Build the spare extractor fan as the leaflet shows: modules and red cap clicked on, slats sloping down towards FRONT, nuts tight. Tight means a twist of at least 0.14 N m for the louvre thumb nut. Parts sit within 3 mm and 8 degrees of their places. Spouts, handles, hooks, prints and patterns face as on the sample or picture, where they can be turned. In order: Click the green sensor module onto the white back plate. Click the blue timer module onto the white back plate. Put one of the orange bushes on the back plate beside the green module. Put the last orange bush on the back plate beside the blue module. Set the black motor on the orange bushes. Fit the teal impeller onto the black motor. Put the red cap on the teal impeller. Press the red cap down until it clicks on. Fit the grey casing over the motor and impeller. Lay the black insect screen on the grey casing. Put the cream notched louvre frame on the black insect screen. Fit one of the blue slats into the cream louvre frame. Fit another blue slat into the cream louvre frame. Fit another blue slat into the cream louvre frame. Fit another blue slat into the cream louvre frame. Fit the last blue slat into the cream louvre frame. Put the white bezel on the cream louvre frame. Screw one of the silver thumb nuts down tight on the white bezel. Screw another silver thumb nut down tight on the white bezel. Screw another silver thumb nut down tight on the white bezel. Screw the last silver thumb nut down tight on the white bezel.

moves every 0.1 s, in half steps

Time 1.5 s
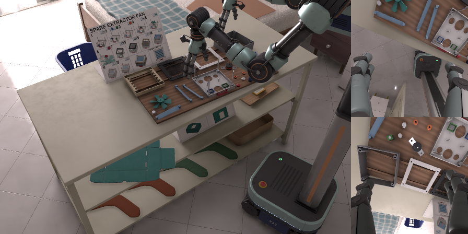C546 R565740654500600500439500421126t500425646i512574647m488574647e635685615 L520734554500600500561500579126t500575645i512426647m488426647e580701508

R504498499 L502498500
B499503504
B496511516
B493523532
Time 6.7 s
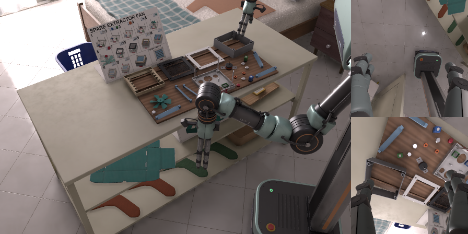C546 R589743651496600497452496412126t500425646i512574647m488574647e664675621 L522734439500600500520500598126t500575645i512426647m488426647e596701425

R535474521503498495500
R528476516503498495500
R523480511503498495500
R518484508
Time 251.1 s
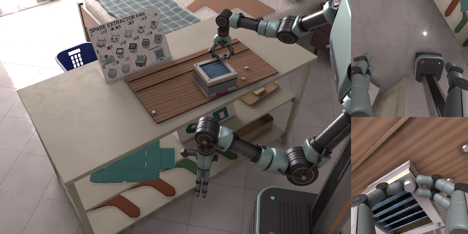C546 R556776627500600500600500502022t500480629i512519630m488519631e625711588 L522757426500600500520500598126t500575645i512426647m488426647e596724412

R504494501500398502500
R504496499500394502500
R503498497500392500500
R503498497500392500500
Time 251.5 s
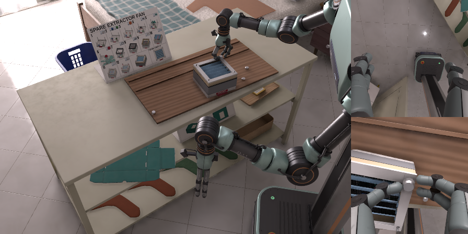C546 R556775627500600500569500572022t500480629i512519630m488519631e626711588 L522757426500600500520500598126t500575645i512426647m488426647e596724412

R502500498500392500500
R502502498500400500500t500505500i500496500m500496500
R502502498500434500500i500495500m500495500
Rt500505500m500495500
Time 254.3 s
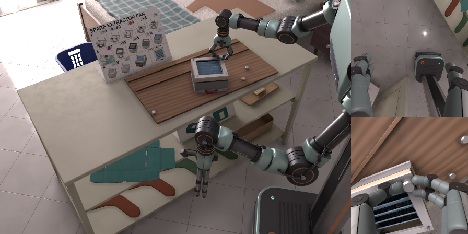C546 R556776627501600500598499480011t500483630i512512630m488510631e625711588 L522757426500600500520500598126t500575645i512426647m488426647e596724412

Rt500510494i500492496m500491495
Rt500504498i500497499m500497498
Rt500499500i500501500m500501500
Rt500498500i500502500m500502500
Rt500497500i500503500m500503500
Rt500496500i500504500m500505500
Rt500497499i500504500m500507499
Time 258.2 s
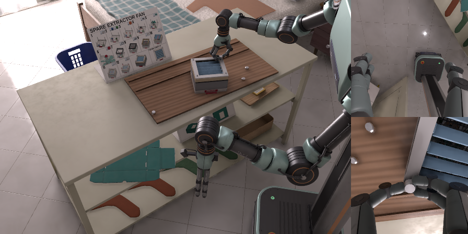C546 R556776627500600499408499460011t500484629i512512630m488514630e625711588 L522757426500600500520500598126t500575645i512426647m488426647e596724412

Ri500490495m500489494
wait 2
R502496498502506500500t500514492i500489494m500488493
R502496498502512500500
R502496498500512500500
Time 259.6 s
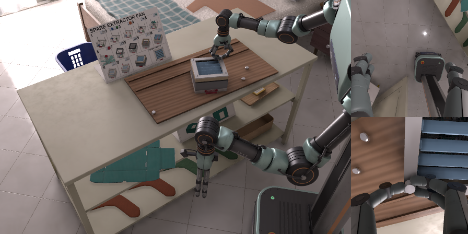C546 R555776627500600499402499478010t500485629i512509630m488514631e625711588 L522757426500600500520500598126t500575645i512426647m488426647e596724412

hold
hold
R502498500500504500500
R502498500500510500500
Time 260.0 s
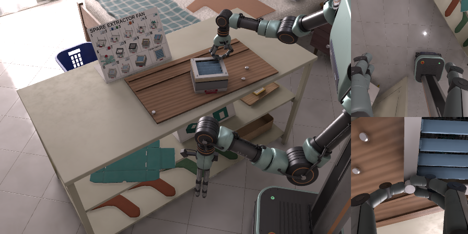C546 R555776627499600500402499480010t500485630i512509630m488514631e625711588 L522757426500600500520500598126t500575645i512426647m488426647e596724412

R502496500500512498500
R502496500500512498500i500491494m500482489
R502496500500512500500
R504496499500512500500
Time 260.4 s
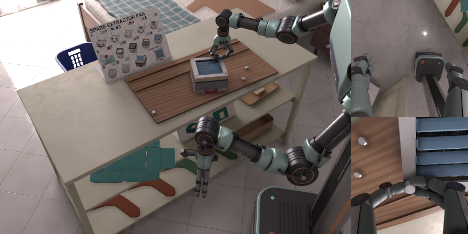C546 R555776627499600500401499488009t500485630i512507629m488515631e625711588 L522757426500600500520500598126t500575645i512426647m488426647e596724412

R504496499500512500500
R502496500500512498500
R502498500500508498500
R502498498500506500500i500494497m500481488
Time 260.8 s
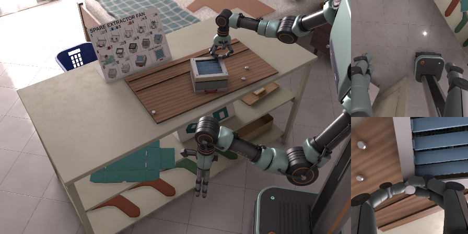C546 R555776627500600500400500495008t500485630i512506628m488515631e625711588 L522757426500600500520500598126t500575645i512426647m488426647e596724412

R502498498500504500500
R503498497500504498500
R503496497500504498500i500496498
R502498498500504500500
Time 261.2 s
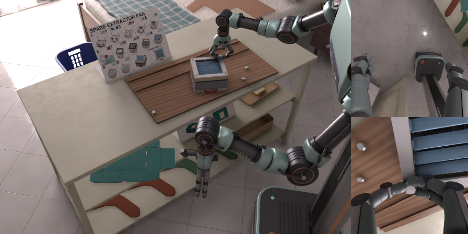C546 R555776627500600500400500497008t500486629i512505628m488516631e625711588 L522757426500600500520500598126t500575645i512426647m488426647e596724412

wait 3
Rt500513492i500497499m500484491
Rt500505498i500499500m500494498
Rt500499500i500501500m500501500
Rt500498500i500502500m500502500
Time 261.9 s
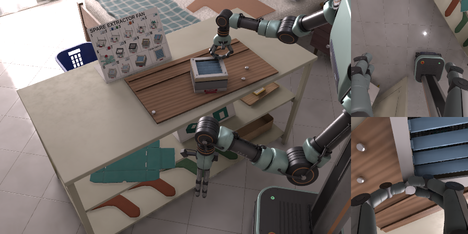C546 R555776627499600500400499498009t500485630i512506629m488516631e625711588 L522757426500600500520500598126t500575645i512426647m488426647e596724412

Rt500497499i500503499m500504500
Rt500496499i500504500m500504500
Rt500496500i500511501m500504500
Rt500498500i500513502m500501500
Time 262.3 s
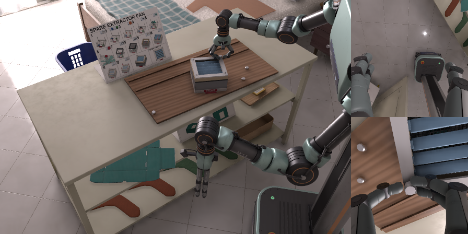C546 R555776627499600500400499499018t500481629i512511629m488520631e625711588 L522757426500600500520500598126t500575645i512426647m488426647e596724412

R504496499i500509502m500499500
Ri500503501
R502496500500492500500m500498500
R498496502500454500500
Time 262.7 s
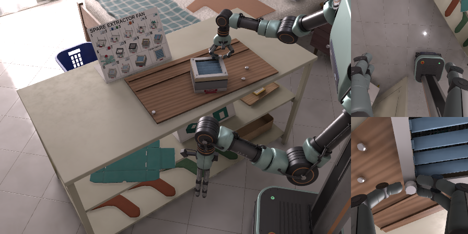C546 R555776627500600500400500496022t500480629i512519630m488519631e625711588 L522757426500600500520500598126t500575645i512426647m488426647e596724412

R497494505500412500500
R498494502500392500500
R500496500500388500500
R502500500500386502500
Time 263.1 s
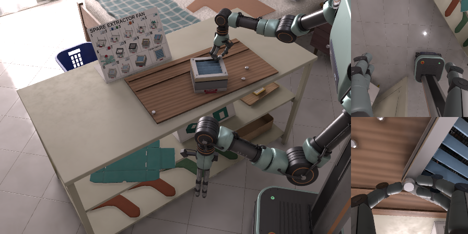C546 R555775628500600499428500431022t500480629i512519630m488518631e623710588 L522757426500600500520500598126t500575645i512426647m488426647e596724412

R500502500500398502500t500504500i500496500m500495500
R502500498500436500500t500505500i500495500
R502498498500476500500m500495499
Rt500499500i500495500m500494500
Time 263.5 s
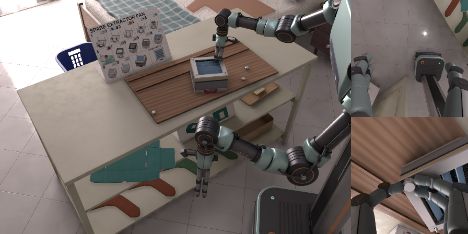C546 R555776628500600499470499405015t500483630i512515630m488514631e623709588 L522757426500600500520500598126t500575645i512426647m488426647e596724412

Ri500500501m500495500
Rm500495500
Ri500501500m500497500
Rt500508496i500494497m500495497
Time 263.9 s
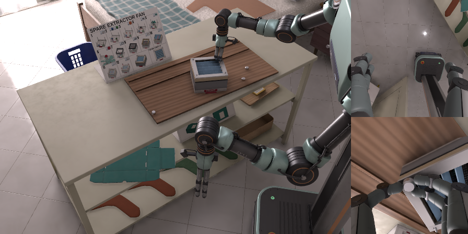C546 R554776628500600499470499405014t500481630i512515631m488510631e623710588 L522757426500600500520500598126t500575645i512426647m488426647e596724412

Rt500513494i500490495m500492495
Rt500510495i500492496m500494496
Rt500510495i500491496m500493496
Rt500512493i500489495m500492495
Ri500489494m500491494
Rt500514492i500487494m500490494
hold
R502496498502502500500
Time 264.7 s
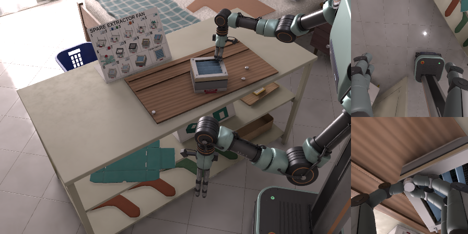C546 R554776628500600499470499405010t500484629i512514631m488508630e623709588 L522757426500600500520500598126t500575645i512426647m488426647e596724412

R502496498502512500500
R502496498502522500500
R503496497500532502500t500516490i500485492m500489494
R503496497500538502500t500517489i500484491m500488493
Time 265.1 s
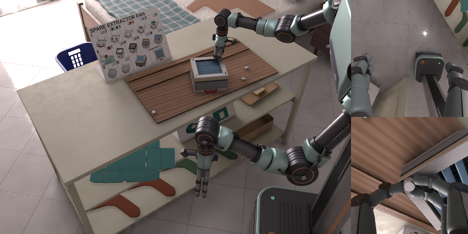C546 R554776628500600499456499410010t500484629i512514631m488508630e623710588 L522757426500600500520500598126t500575645i512426647m488426647e596724412

R502496500502540500500t500519487i500482489m500487492
R502496498500496500500
hold
Rm500490494
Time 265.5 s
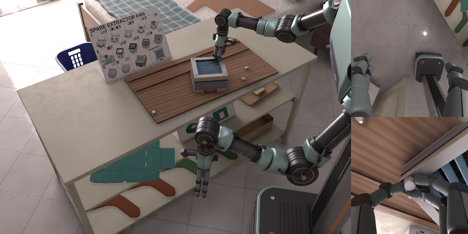C546 R555776628500600499451499413007t500485630i512515632m488502627e623709588 L522757426500600500520500598126t500575645i512426647m488426647e596724412

Ri500480488m500496499
hold
Rt500516489i500483489m500497499
Rt500507496i500492496m500499499
Rt500499500i500501500m500500499
Rt500498500i500502500m500502500
R503498497t500497500i500503500m500503500
R503498497t500496499i500504499m500505500
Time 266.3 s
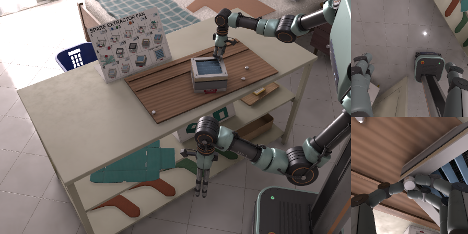C546 R554776628500600499452499413011t500482630i512517632m488503627e623710588 L522757426500600500520500598126t500575645i512426647m488426647e596724412

Rt500494500i500505499m500514502
Rt500497499i500503499m500517503
Rt500501500i500500499m500517504
Rt500502500m500507503
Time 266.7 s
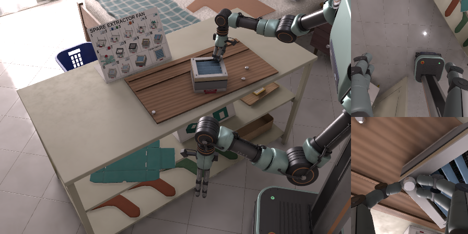C546 R555776628500600499451499413024t500479629i512520631m488520630e623710588 L522757426500600500520500598126t500575645i512426647m488426647e596724412

Rt500499500i500501500m500503501
R502490500
R506480499500498500500
R517470502500488500500
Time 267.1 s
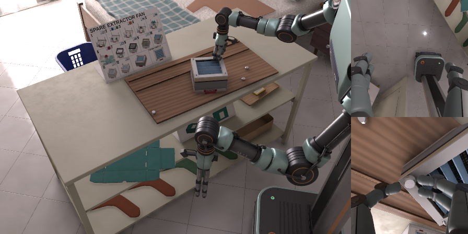C546 R555774628500600499453499412026t500478629i512521631m488521630e624710589 L522757426500600500520500598126t500575645i512426647m488426647e596724412

R531468503500476500500
R557480508500460502500
R581498513500446502500
R592516516500440500500
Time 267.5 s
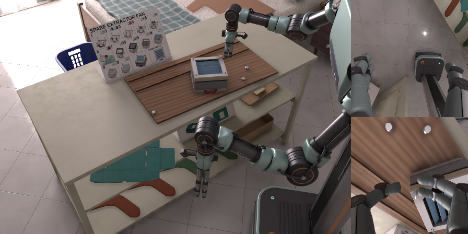C546 R568771631499600500484500401026t500478629i512521631m488521630e638711594 L522757426500600500520500598126t500575645i512426647m488426647e596724412

R589528515500438500500
R585538514500438500500
R585548514500436500500
R574556512500438500500
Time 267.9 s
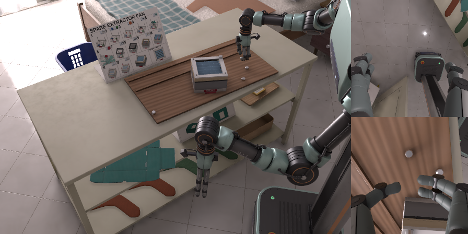C546 R587781634500600500530500405026t500478629i512521631m488521630e656709600 L522757426500600500520500598126t500575645i512426647m488426647e596724412

R561560509502442500500
R544560507502452500500
R525552503500464500500
R512538499500478500500
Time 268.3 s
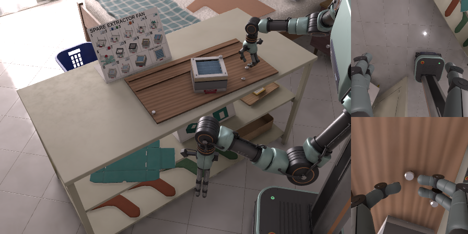C546 R594793636500600500559500419026t500478629i512521631m488521630e661711598 L522757426500600500520500598126t500575645i512426647m488426647e596724412

R506526499
R503512497
R502502498
hold
hold
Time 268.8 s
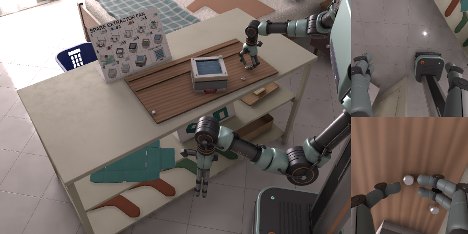C546 R595796636500600500560500420026t500478629i512521631m488521630e660712596 L522757426500600500520500598126t500575645i512426647m488426647e596724412

R502502500
R500510500
R500518500500498502500
R502522500
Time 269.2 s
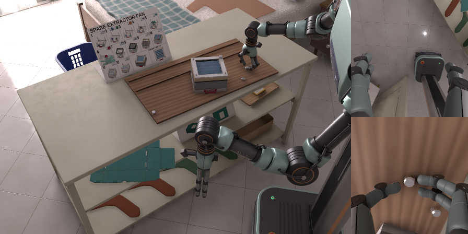C546 R594799636500600500561500421026t500478629i512521631m488521630e658713595 L522757426500600500520500598126t500575645i512426647m488426647e596724412

R502518500
R502510498
R502504498
hold
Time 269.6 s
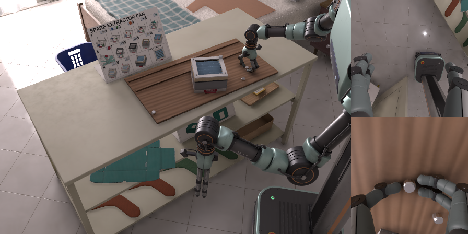C546 R595802636499600500561501421026t500478629i512521631m488521630e657714594 L522757426500600500520500598126t500575645i512426647m488426647e596724412

hold
Rt500505500i500496500m500496500
Rt500506500i500495500m500495500
Ri500495500
Rt500503500i500495500m500495500
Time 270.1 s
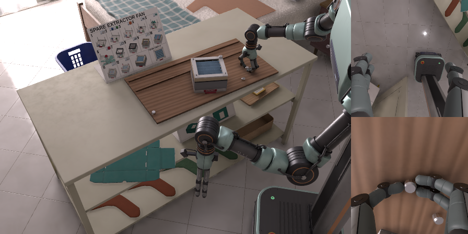C546 R595802636499600500561501421018t500483629i512517631m488517630e657714594 L522757426500600500520500598126t500575645i512426647m488426647e596724412

Rt500502500i500495500m500495500
Rt500502500i500495500
Rt500498500i500495500m500501500
Rt500500499i500499499m500500499
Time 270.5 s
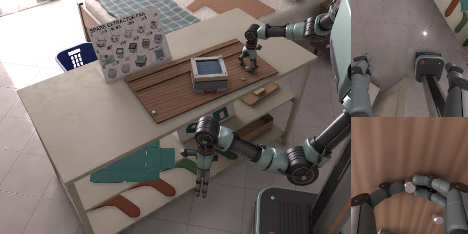C546 R595802636499600500561501421013t500483630i512513631m488514631e657714594 L522757426500600500520500598126t500575645i512426647m488426647e596724412

Rt500503498i500498498m500498499
Rt500505497m500497499
Rt500502499i500499499m500498500
Rt500502499i500498499
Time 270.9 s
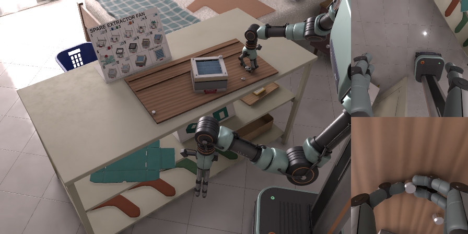C546 R595802636499600500561501421012t500484628i512513630m488514630e657714594 L522757426500600500520500598126t500575645i512426647m488426647e596724412

Rm500497499
Rt500503500i500497499
hold
R502496498t500503499m500497499
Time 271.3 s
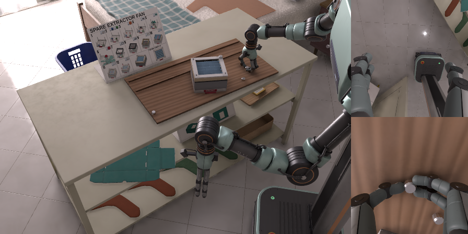C546 R595802636499600500561501421012t500484629i512513631m488513630e657714594 L522757426500600500520500598126t500575645i512426647m488426647e596724412

R502486500t500504498i500496498
R502472500m500496498
R502450498
R502430498500498498500
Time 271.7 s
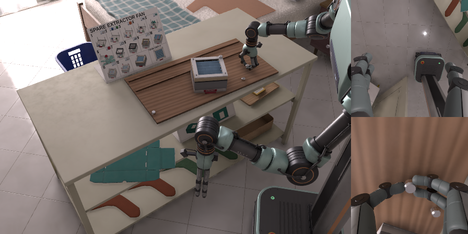C546 R595798636499600500561501421012t500484629i512513631m488513630e660712597 L522757426500600500520500598126t500575645i512426647m488426647e596724412

R495410495500496500500
R485398489500494500500
R459404472500492500500t500504498i500495498m500495498
R433424456498492500500
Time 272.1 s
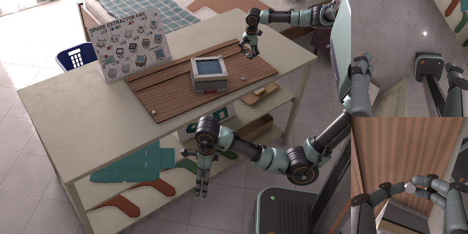C546 R590776633499600501565501424012t500484629i512513631m488513630e663705603 L522756426500600500520500598126t500575645i512426647m488426647e596724412

R414450445500494500500
R405472441500494498500
R400486436500492498500
R400494436500492500500
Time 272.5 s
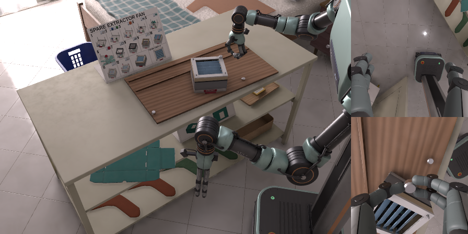C546 R573770623500600500568500426011t500484629i512512631m488513630e645714593 L522757426500600500520500598126t500575645i512426647m488426647e596724412

R402498436500494502500
R404498437500494502500
R400498436500492500500
R402498438502492500500
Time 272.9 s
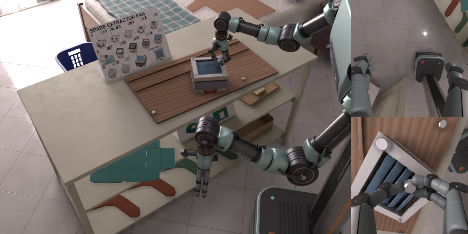C546 R548770608500600499572500431011t500484629i512512631m488513630e623716579 L522757426500600500520500598126t500575645i512426647m488426647e596724412

R405498439502492502500
R409500442500494502500
R421502450500494500500
R436506459
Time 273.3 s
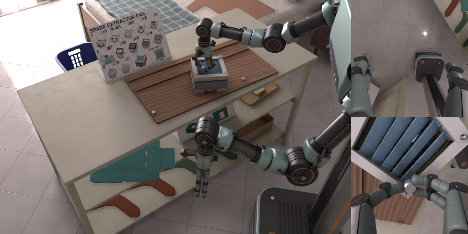C546 R528770595500600500576500435011t500484629i512512631m488513630e603707568 L522757426500600500520500598126t500575645i512426647m488426647e596724412

R459510474500498502500
R478510484500498502500
R494506493
hold
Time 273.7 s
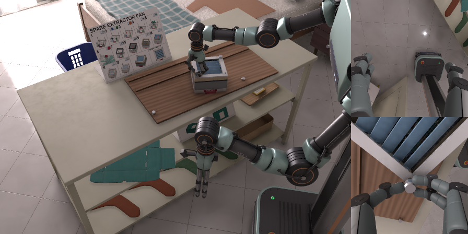C546 R521772591500600500577500436011t500484629i512512631m488513630e596700565 L522757426500600500520500598126t500575645i512426647m488426647e596724412

hold
hold
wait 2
R504498501
hold
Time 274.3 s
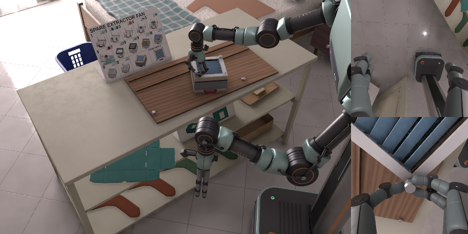C546 R522773591500600500577500436011t500484629i512512631m488513630e596700565 L522757426500600500520500598126t500575645i512426647m488426647e596724412

hold
R504496499
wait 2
R504502499
R505506497
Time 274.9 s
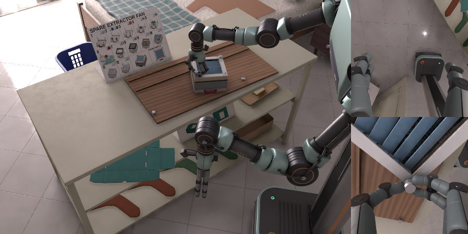C546 R522773591500600500577500436011t500484629i512512631m488513630e596700565 L522757426500600500520500598126t500575645i512426647m488426647e596724412

R503508497
R504508499t500504499m500495497
R504508499
R504508499
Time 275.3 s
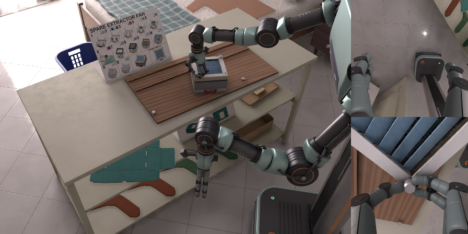C546 R522776591500600500577500436012t500484630i512512631m488513630e596700565 L522757426500600500520500598126t500575645i512426647m488426647e596724412

hold
R504496499
hold
hold
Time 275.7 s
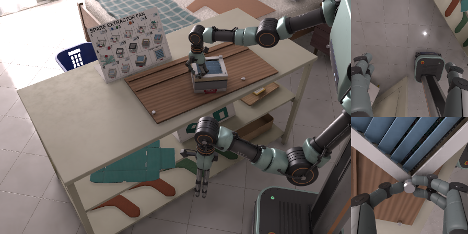C546 R522776591500600500577500436012t500484630i512512631m488513630e596699565 L522757426500600500520500598126t500575645i512426647m488426647e596724412

hold
hold
hold
R502498500500546500500t500506497m500495497
R504498499500592502500
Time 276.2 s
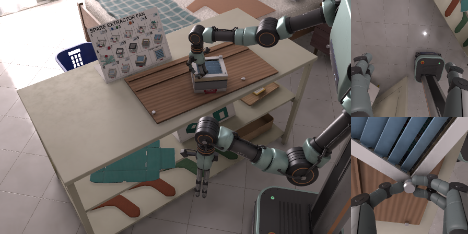C546 R522775591500600500561500421012t500484630i512512631m488513630e595699565 L522757426500600500520500598126t500575645i512426647m488426647e596724412

R504498499502610502500m500494497
R504498499500612500500
R504498499500610500500i500495498
R504498499500610502500
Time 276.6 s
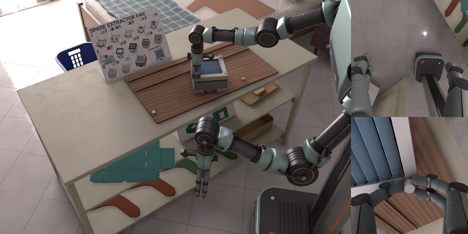C546 R522776591500600500484500401012t500484630i512512631m488513630e595699565 L522757426500600500520500598126t500575645i512426647m488426647e596724412

R504498499500612502500
R504498501500612500500
R504498501500612500500
R504498501500610500500
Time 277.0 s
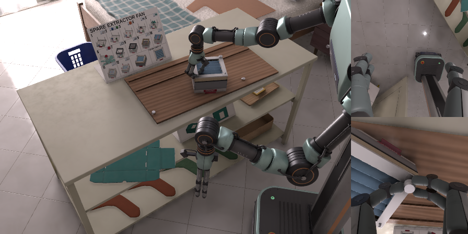C546 R522776591500600500417500444012t500484630i512512631m488513630e596700565 L522757426500600500520500598126t500575645i512426647m488426647e596724412

R504498501500610500500
R504498501500612500500
R504498501502610500500
R504498501500612500500
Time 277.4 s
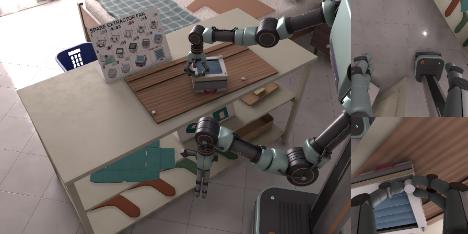C546 R522776591500600501403500523012t500484630i512512631m488513630e595699565 L522757426500600500520500598126t500575645i512426647m488426647e596724412

R504498501500612502500
R504498501500610502500
R506498499500610500500
R506498499500608500500
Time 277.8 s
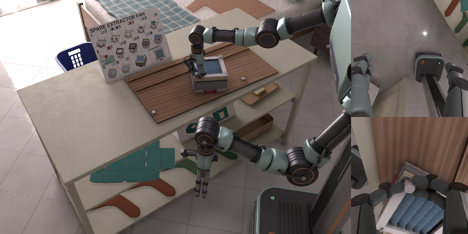C546 R521776591500600501451499587012t500484630i512512631m488512630e596700565 L522757426500600500520500598126t500575645i512426647m488426647e596724412

R506498499500612500500
R506498499498610500500
R506498499498610500500
R506498499500612500500
